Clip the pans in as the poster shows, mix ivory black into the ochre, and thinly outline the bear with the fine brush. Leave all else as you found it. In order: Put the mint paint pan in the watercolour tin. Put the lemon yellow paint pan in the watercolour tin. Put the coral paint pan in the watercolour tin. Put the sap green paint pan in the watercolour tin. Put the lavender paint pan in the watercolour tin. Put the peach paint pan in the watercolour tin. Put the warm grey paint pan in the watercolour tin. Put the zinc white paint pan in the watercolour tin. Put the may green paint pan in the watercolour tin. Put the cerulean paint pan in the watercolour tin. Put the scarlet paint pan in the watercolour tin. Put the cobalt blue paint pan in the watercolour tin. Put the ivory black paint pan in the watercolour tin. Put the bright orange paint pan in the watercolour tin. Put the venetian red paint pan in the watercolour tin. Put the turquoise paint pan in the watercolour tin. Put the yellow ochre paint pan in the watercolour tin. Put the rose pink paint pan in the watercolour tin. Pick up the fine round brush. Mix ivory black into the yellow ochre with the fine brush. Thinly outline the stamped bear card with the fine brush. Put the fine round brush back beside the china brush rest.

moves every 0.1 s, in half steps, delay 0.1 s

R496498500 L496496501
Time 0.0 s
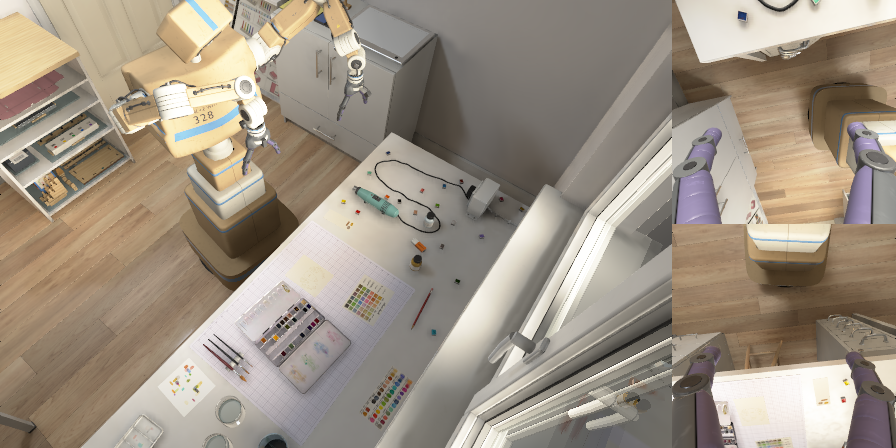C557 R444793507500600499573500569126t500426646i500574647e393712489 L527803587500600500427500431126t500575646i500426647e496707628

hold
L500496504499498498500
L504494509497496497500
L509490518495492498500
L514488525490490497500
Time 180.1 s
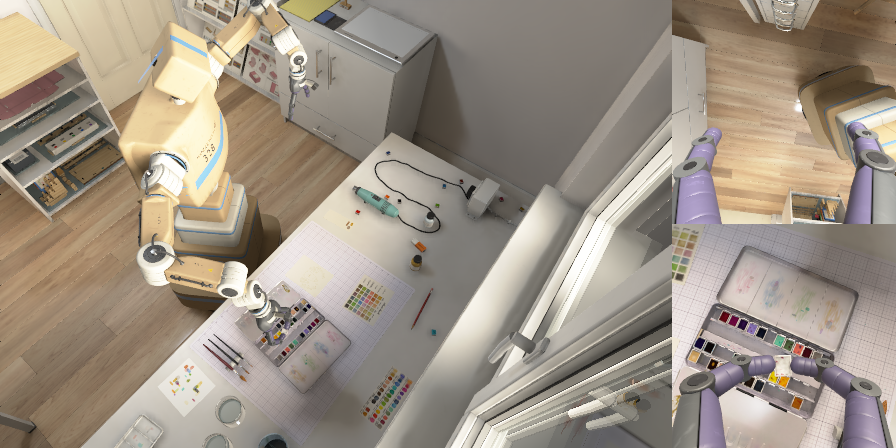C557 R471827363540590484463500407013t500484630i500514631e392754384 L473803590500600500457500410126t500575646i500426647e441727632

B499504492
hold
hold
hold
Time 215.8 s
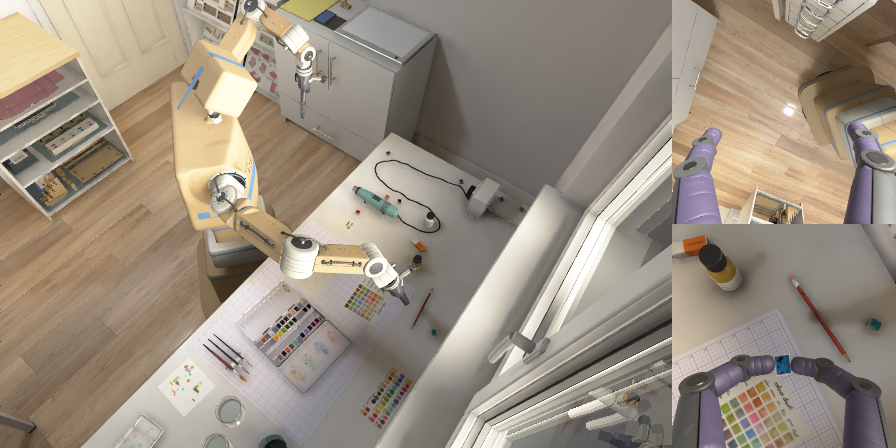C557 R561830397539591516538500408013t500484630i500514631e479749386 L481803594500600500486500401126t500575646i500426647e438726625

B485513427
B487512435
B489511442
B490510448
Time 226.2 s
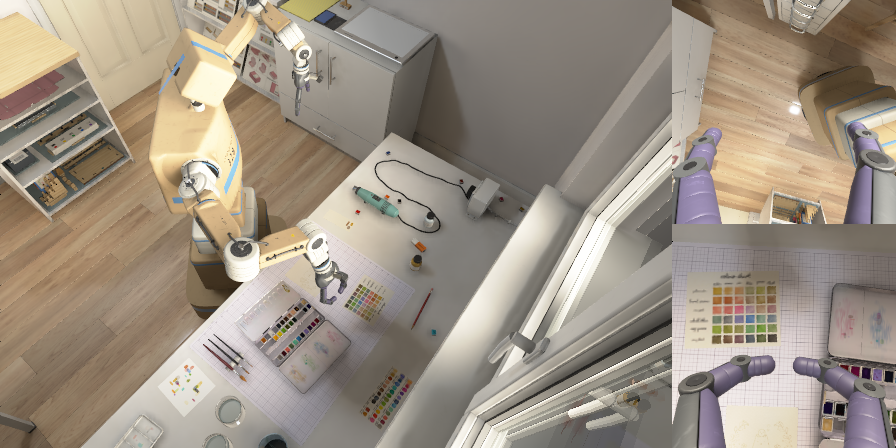C557 R516832400534590475442500419015t500484630i500516630e446753387 L473803601500600500478500402126t500575646i500426647e436726634

B491509584
B492509583
B492509581
B492509576
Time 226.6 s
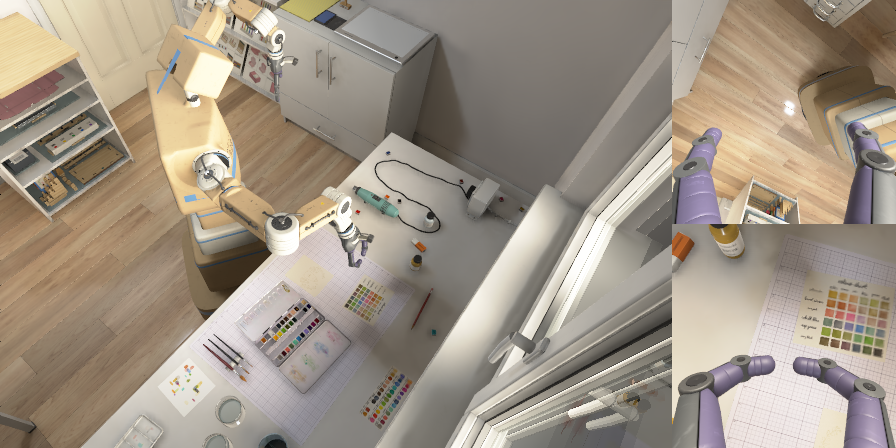C557 R536832436539591484463500407016t500484630i500516630e471753407 L447803621500600500502500400126t500575646i500426647e404726644

B492508571
B493507564
B495507556
B496506546
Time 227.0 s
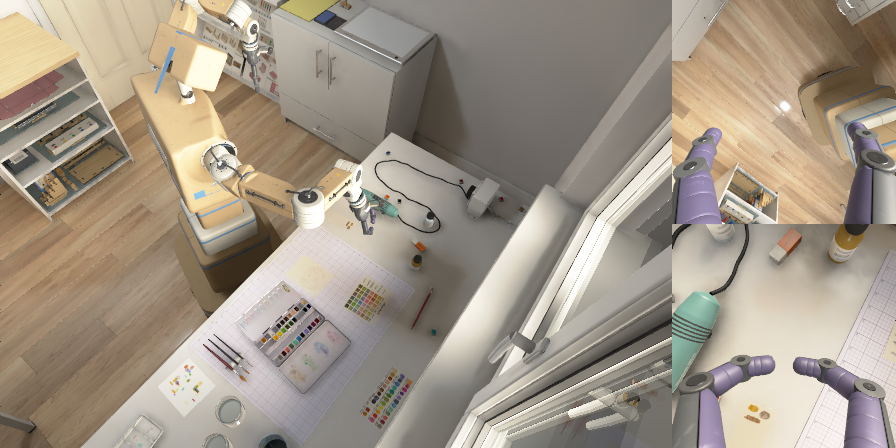C557 R545832469542590492482500402016t500484630i500516630e488753429 L422803633500600500521500402126t500575646i500426647e374726647

B497504534
B497502523
B499501512
hold
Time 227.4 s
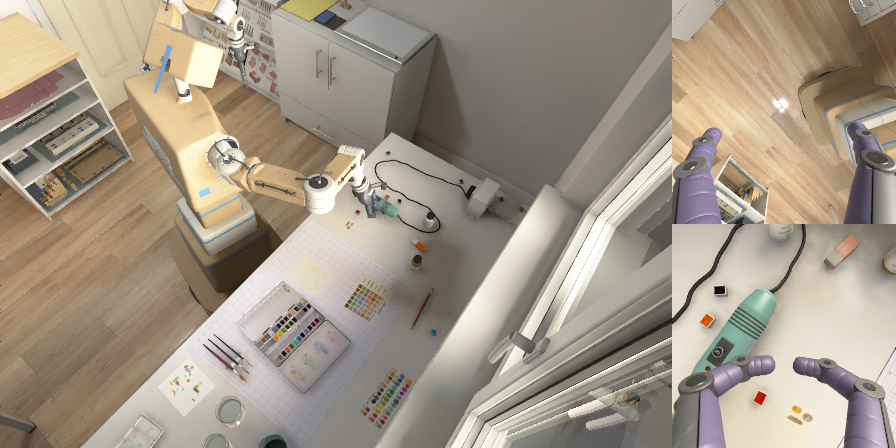C557 R548832484542590496491499400016t500484630i500516630e496753441 L410803637500600500530500405126t500575646i500426647e358726646

hold
hold
hold
R483504507500494500500t500499500
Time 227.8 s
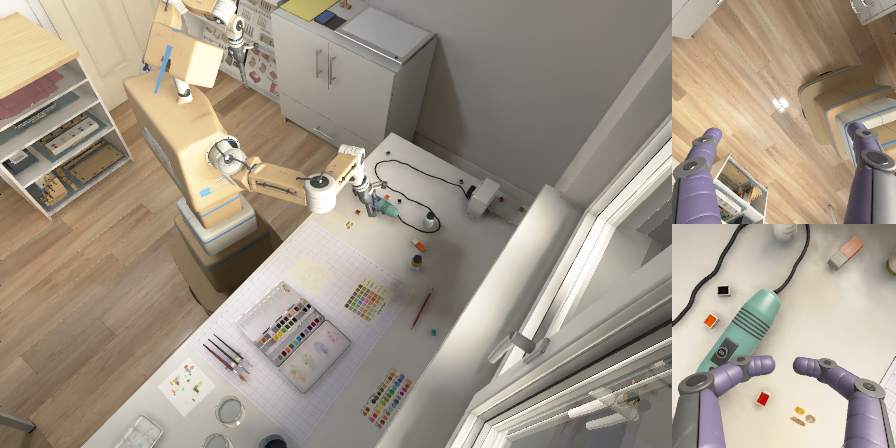C557 R548832485542591496491500400016t500484630i500516630e496753442 L410803637500600500530500405126t500575646i500426647e358726646

R470514516500488500500i500501500
R454526525499482498500
R445532529501480497500t500499500i500502500
R446536526502478499500
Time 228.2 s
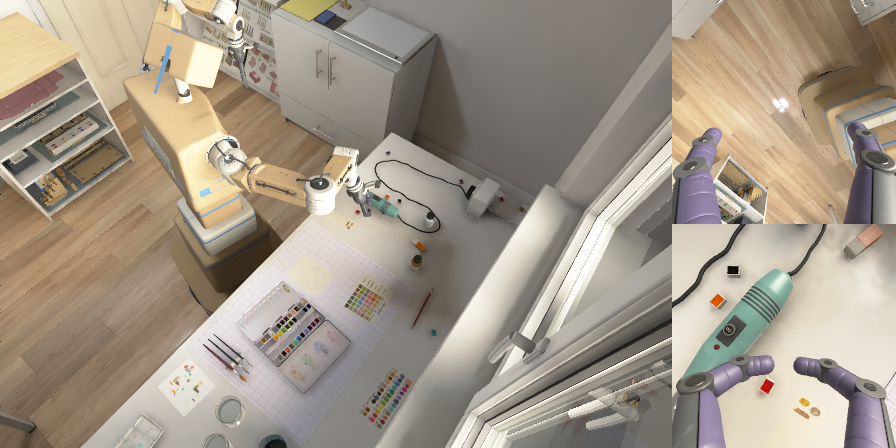C557 R541837489543590499500499400017t500483630i500517630e496755441 L410803637500600500530500405126t500575646i500426647e358726646

R457532522502482499500
R470528516500486500500
R482520509500492500500
R493510503
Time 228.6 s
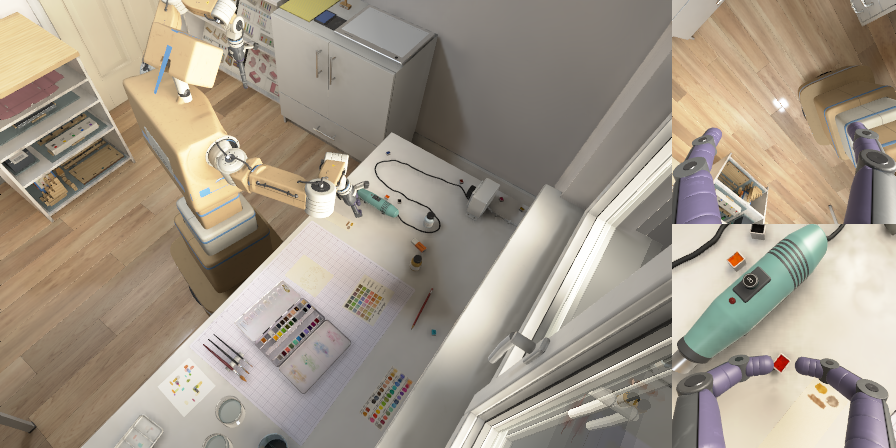C557 R534844493543590505512499401019t500482630i500518630e496758441 L410803637500600500530500405126t500575646i500426647e358726646

hold
hold
R497496499
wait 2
R498496501
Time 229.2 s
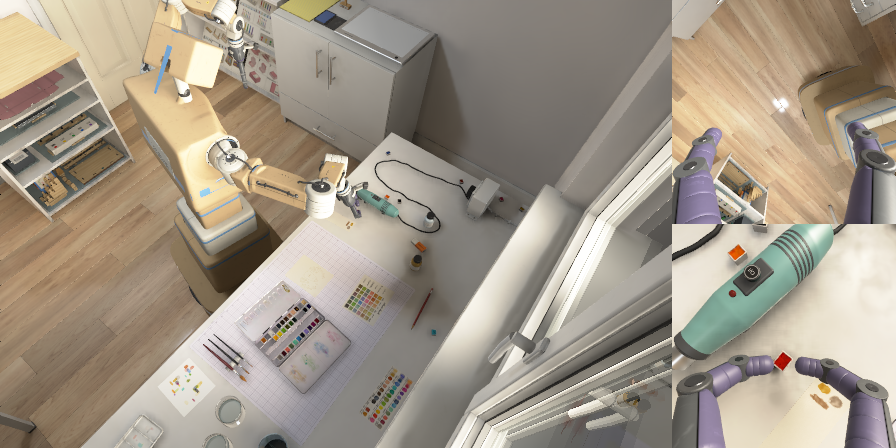C557 R534845493543590505513500401019t500482630i500518630e496759441 L410803637500600500530500405126t500575646i500426647e358726646

R499496503
hold
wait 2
R497500499t500501500i500498499
R497502499
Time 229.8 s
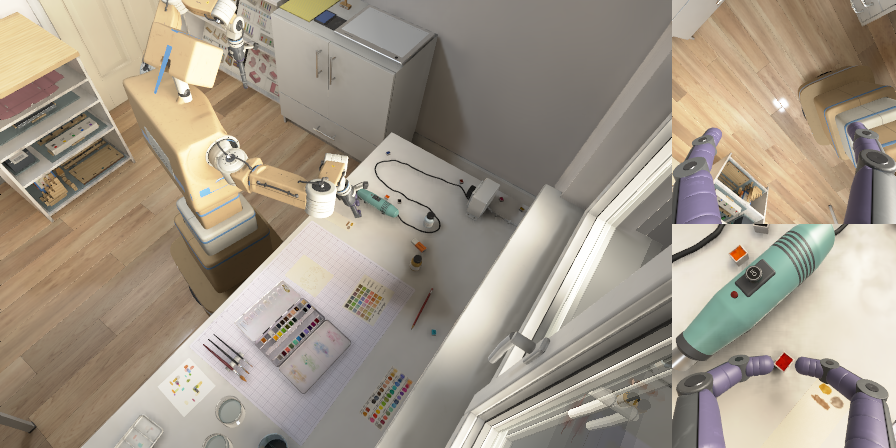C557 R534845493543590505513500401019t500482630i500518630e496758441 L410803637500600500530500405126t500575646i500426647e358726646

R498504501t500505500i500495500
R498504501i500496501
R498506501i500496501
R497506499t500503500i500495500
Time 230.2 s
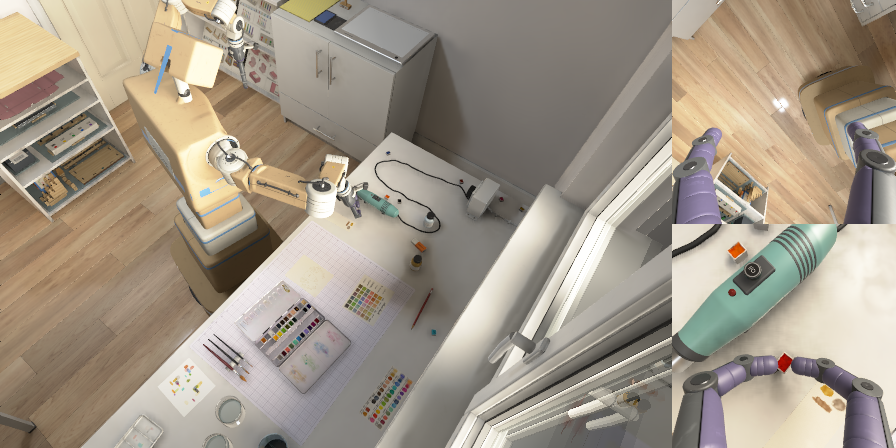C557 R534846494543590505512500401010t500487630i500514630e496759442 L410803637500600500530500405126t500575646i500426647e358726646

R497508499i500495500
R497510499t500503500i500495500
R500508494t500503500i500495500
R502504484t500504500i500495500
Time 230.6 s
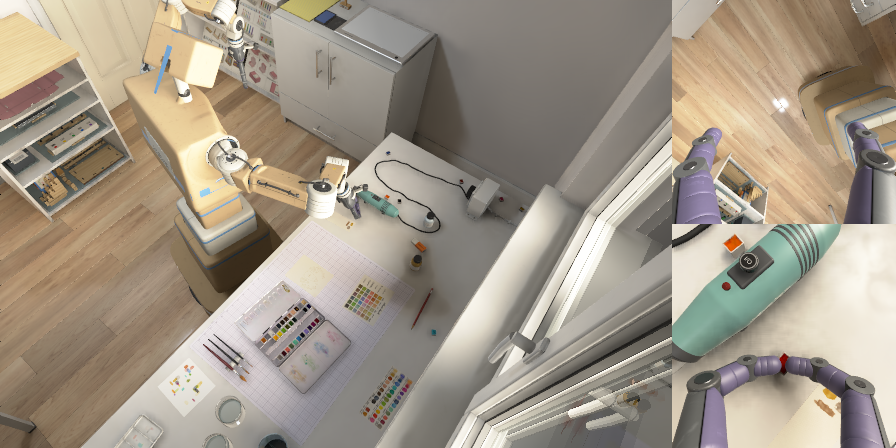C557 R534849493543590505512500401002t500490630i500508631e497760442 L410803637500600500530500405126t500575646i500426647e358726646

R502500473t500504500
R504500468
R506500465t500499500i500499500
R506500465t500500499i500498499
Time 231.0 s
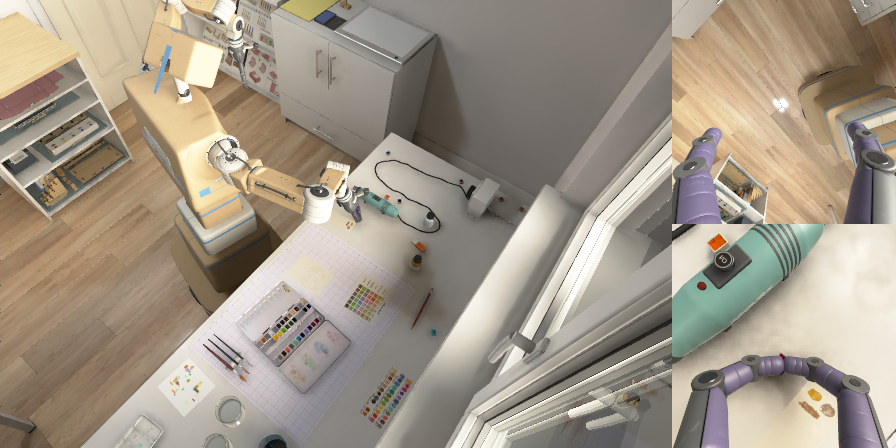C557 R535849489543590505513500401000t500492630i500505631e495761438 L410803637500600500530500405126t500575646i500426647e358726646

R506500465
R506500465t500501500
R504498466
R503498469
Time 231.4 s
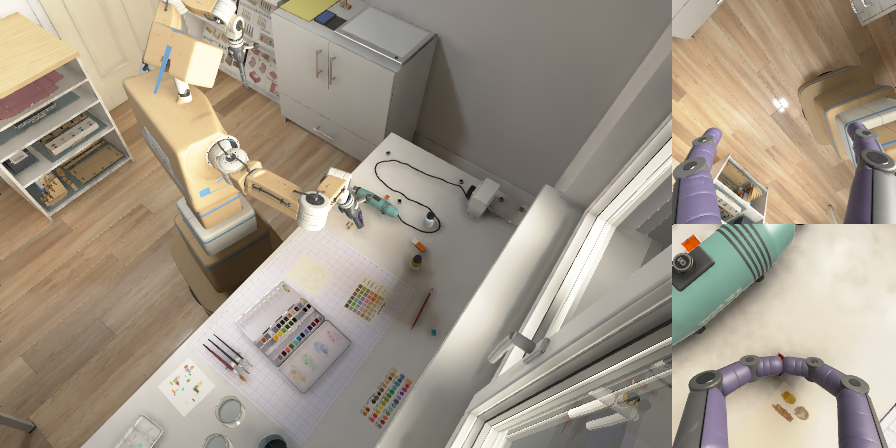C557 R536849482543590505512500401000t500491629i500505630e491762432 L410803637500600500530500405126t500575646i500426647e358726646

R503492480i500500499
R500486489t500498500i500504500
R499484498t500496500i500507500
R498486501t500495500i500507500
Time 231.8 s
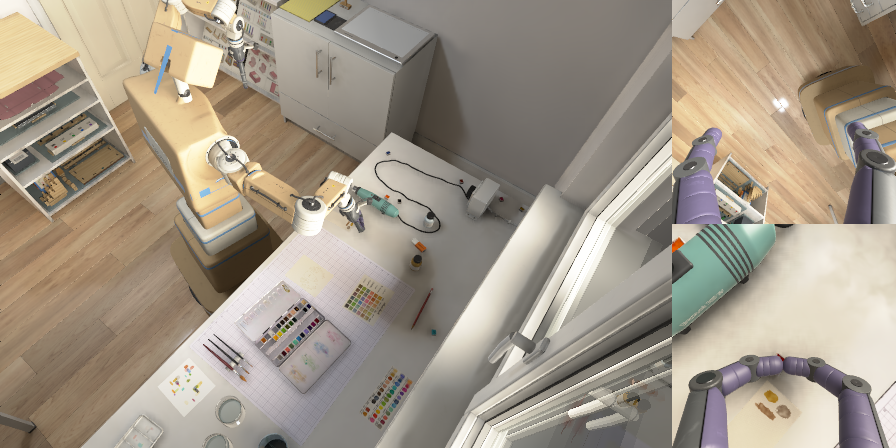C557 R537848478543590505513500401000t500490630i500507630e488762428 L410803637500600500530500405126t500575646i500426647e358726646

R499488503t500495500i500507500
R498488501t500495500i500506500
R497490499t500495500i500506500
R497490499
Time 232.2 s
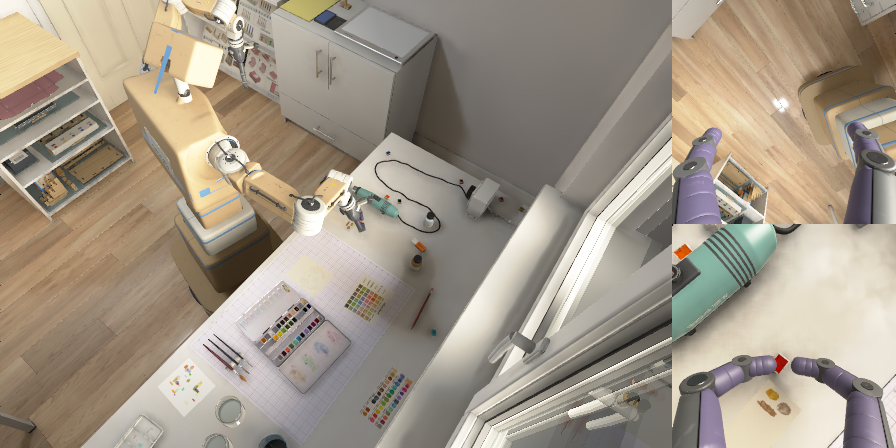C557 R537846478543590505513500401014t500484630i500515630e488761428 L410803637500600500530500405126t500575646i500426647e358726646

hold
hold
hold
hold
R498490501502508506500
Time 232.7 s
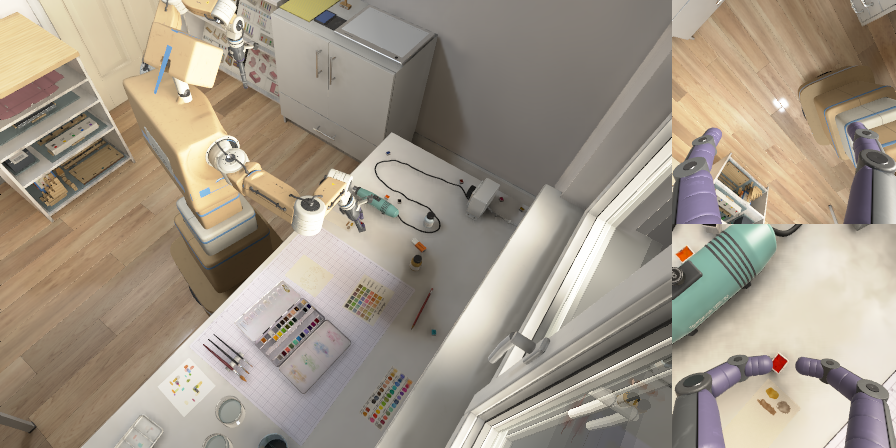C557 R537845478543590505513500401020t500481630i500518630e488761428 L410803637500600500530500405126t500575646i500426647e358726646

R498486501504518511500t500499500
R499486503506528515500
R497490503505532517500i500501500
R495494504505534517500e522484534 Le502500499
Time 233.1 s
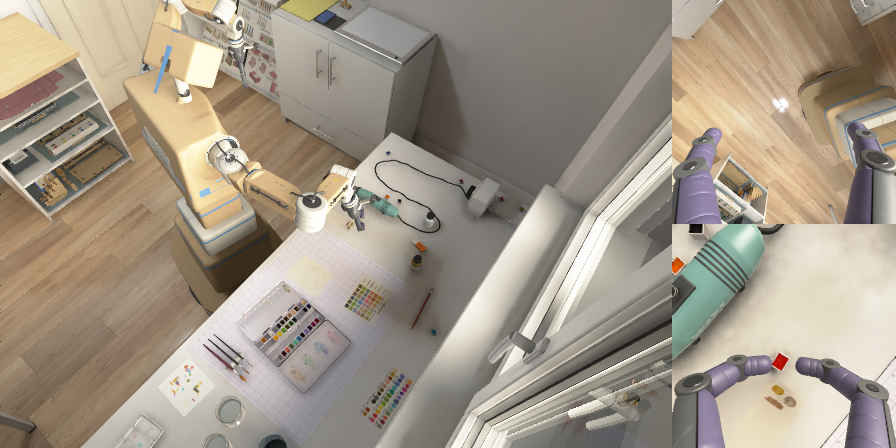C557 R537844478535594502495504400021t500481630i500518630e491760431 L410803637500600500530500405126t500575646i500426647e358726646

R495496504504532516500t500499500i500502500
R497498503502532516500
R497500503500534517500t500498500
R497502503500534517500
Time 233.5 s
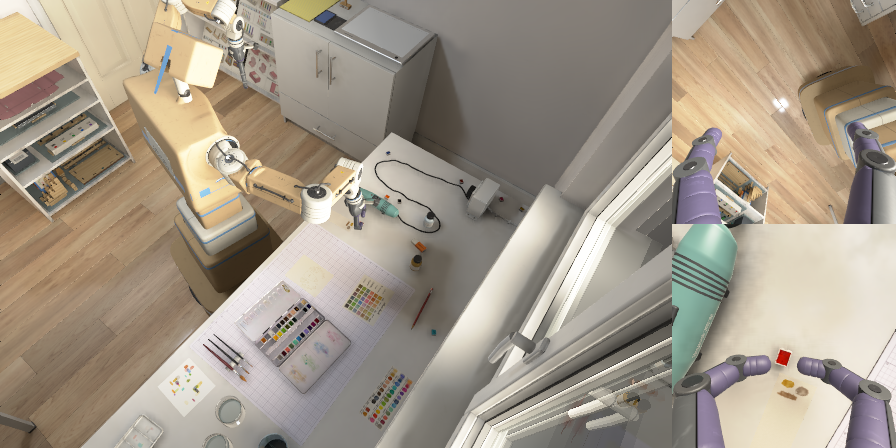C557 R536844479524597497472504404024t500479630i500520630e494757438 L410803637500600500530500405126t500575646i500426647e358726646

R495502504500534515500i500501500
R496504501499528513500
R496504501499522509500
R498502501500512504500
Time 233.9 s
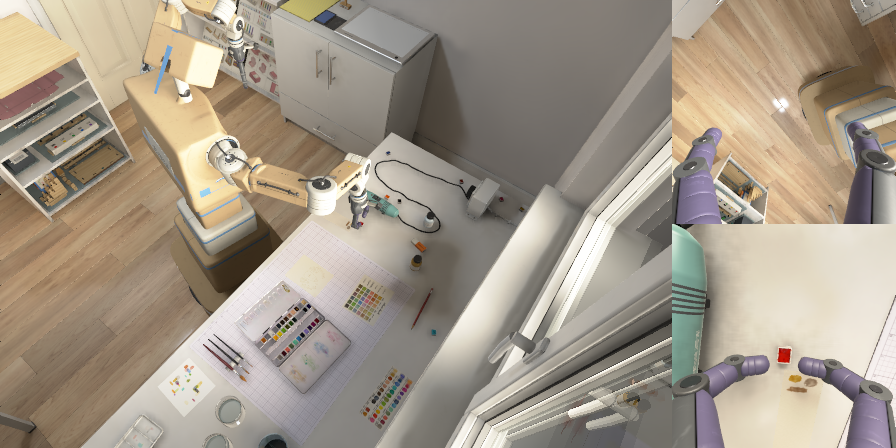C557 R536845480514599494454501411026t500478630i500521630e497757443 L410803637500600500530500405126t500575646i500426647e358726646

hold
hold
hold
R497510499
R497524499
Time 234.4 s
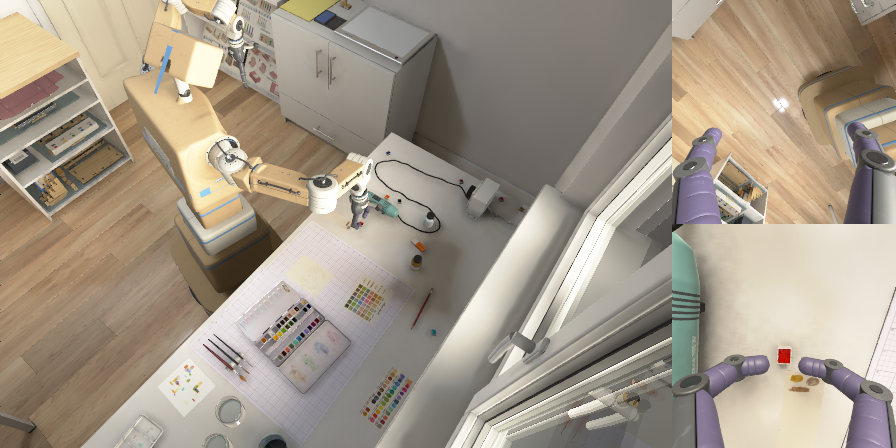C557 R536846479512599493451500413026t500478630i500521630e498757445 L410803637500600500530500405126t500575646i500426647e358726646

R497526499
R497518499500498500500
hold
R497500499
